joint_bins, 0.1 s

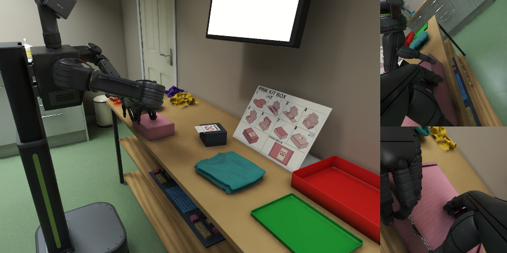R joints 74 32 -103 123 30 -73 83, 420 -19 841, -1 -1 -100, 94 35 -2, 80, tips 13 -7 104, 18 86 105, 4 85 105, -11 87 102, -23 86 87. L joints 91 51 -126 125 68 -19 -1, 362 81 832, 3 -8 -100, -17 98 -8, 81, tips 13 12 103, 17 -89 104, 3 -91 104, -7 -88 102, -24 -89 85. Torso joints 703. Base. Camera -45 -1290 1379, 46 79 -40, 86 -51 0

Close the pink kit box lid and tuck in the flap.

128 126 129 124 130 128 128 240 128 128 128 128 128 128 128 128 128 128 128 128 128 128 128 127 128 130 123 140 127 115 253 128 128 128 128 128 128 128 128 128 128 128 128 128 128 128 128 128 128 128
